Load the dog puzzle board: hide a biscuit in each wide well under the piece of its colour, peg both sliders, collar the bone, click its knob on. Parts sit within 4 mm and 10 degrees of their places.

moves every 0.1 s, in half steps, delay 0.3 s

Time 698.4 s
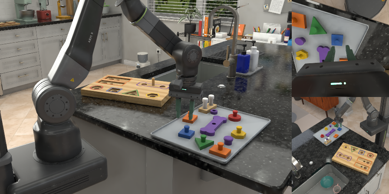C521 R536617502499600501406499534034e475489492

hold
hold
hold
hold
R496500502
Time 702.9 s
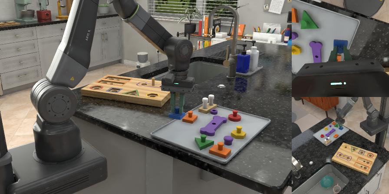C521 R528613514500600500406500533018e468487495

R437500584502496502500
R437500584
R436500582500498500500
R436500582502496500500
R437498584
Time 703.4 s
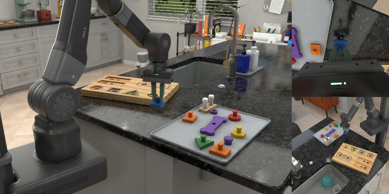C521 R511612537500600500405500530018e458486502

R436498582500498502500
R438498582500496502500
R438500582
R436500582502496500500
R436500582
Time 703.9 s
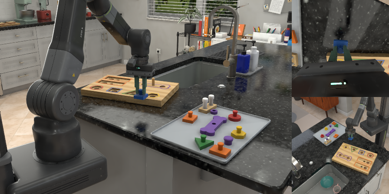C521 R494612560500600500404500528018e451487512

R438500582
R438502582500496502500
R438504582
R444512573502498500500
R451516563502498500500
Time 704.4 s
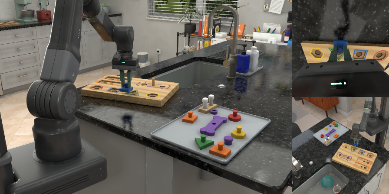C521 R476613584500600500403500525018e444492523

R466518542
R483518519
R494512506
R498504502
R498500500
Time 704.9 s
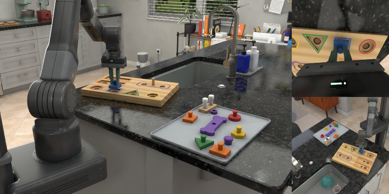C521 R463616603500600500403500522018e438499535

R500500498500498500500
R500498496
hold
hold
hold
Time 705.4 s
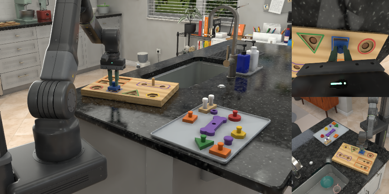C521 R462619604500600500402500522018e438500537

R502498496
hold
R502498496
hold
hold
hold
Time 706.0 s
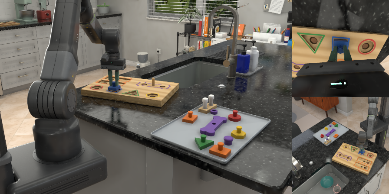C521 R462618604500600500402500521018e438500537

R500500498
R500502498500502500500
R500506496
R500510496
R500510498
R500508498
R500504498
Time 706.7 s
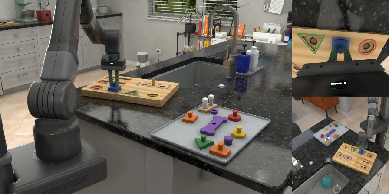C521 R462619604500600500403500522018e438500537

hold
hold
R500498496500500500511
hold
hold
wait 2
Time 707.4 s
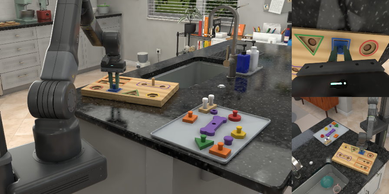C521 R462622603500600500403500522018e438501538

hold
R500496498
R500478498
R502460496
R513452485502500500500
R529458472502500500505
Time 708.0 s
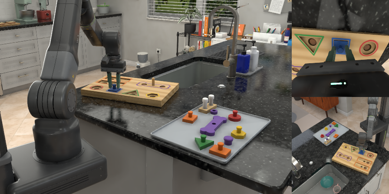C521 R462621603500600500403500522029e438501538

R551466453500500500500
R571476438
R582486429500502500500
R584492427
R584496425
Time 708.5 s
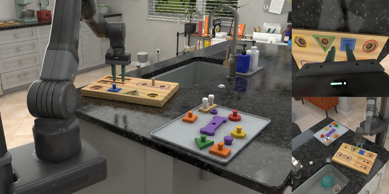C521 R471610596500600500403500522034e441495530

R584498427
R584498427
R584498427
R582498425500502498500
R582498427
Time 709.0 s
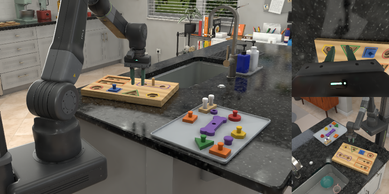C521 R494609576499600501403499523034e450491520

R584498427498502500500
R584500427498502500500
R584500427
R582498427
R582498427
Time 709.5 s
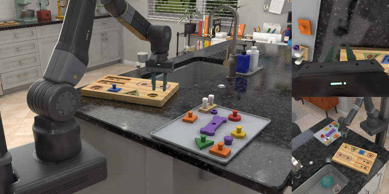C521 R517609556499600500403499524034e461490512

R582498427500502498500
R582500427
R582498427
R582498429
R582500429500502500500
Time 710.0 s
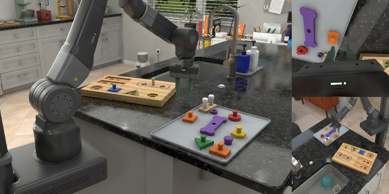C521 R540609536500600500403499525034e473493506

R582500427
R582502427
R580506429
R580512431498502498500
R573524438
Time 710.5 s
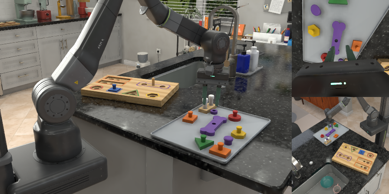C521 R564609516499600501404499526034e487498499

R561536447
R538538466
R515532485
R502518496
hold
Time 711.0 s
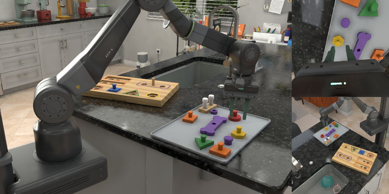C521 R584616499499600500404499527034e503509493

hold
hold
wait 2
R496498504
R494498504
hold
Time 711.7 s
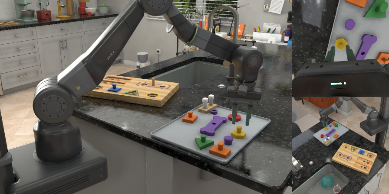C521 R585620498500600500404500527034e506512493

hold
R498504500
R496512500
R496520500
R496524500
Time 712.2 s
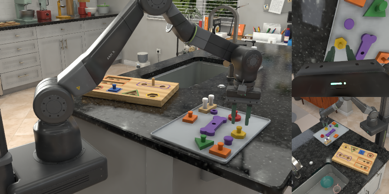C521 R584620499500600500404500527034e506512493

R498522500
R498518500
R498512498
R498506500
hold
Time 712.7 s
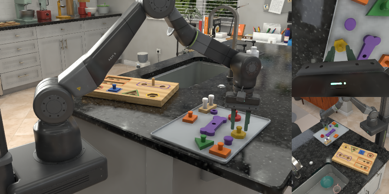C521 R584626499500600500404500527034e508514494

hold
R498498500500500500466
hold
hold
hold
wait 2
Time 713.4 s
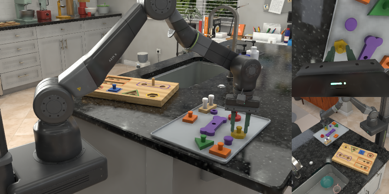C521 R584627499500600500404500527034e509515494

R496496500
R496490500
R498484500
R498478500
R498472500
